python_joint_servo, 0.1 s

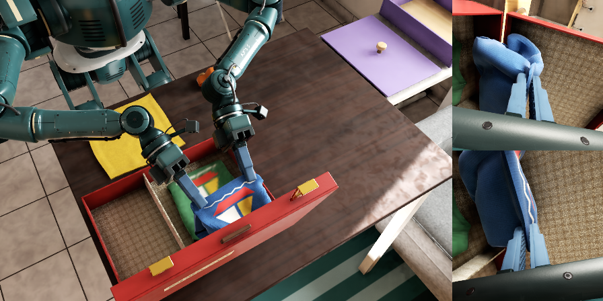R joints 91 29 -91 88 -149 54 -14, 688 -82 168, 90 15 -42, 43 -2 90, 8. L joints 92 23 -93 83 34 -51 -15, 694 37 170, 88 -20 -42, 43 -2 90, 6. Torso joints 259. Base. Camera 1069 -270 924, -49 33 -81, 55 83 0
right.servo_j([1.585, 0.502, -1.589, 1.537, -2.594, 0.942, -0.239])
right.gripper.move(0.008)
left.servo_j([1.613, 0.394, -1.623, 1.447, 0.587, -0.891, -0.259])
left.gripper.move(0.006)
torso.move(0.259)
base.move(0.000, 0.000, 0.000)

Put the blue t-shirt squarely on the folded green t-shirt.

right.servo_j([1.586, 0.515, -1.588, 1.574, -2.559, 0.971, -0.243])
right.gripper.move(0.007)
left.servo_j([1.617, 0.408, -1.623, 1.482, 0.629, -0.922, -0.271])
left.gripper.move(0.005)
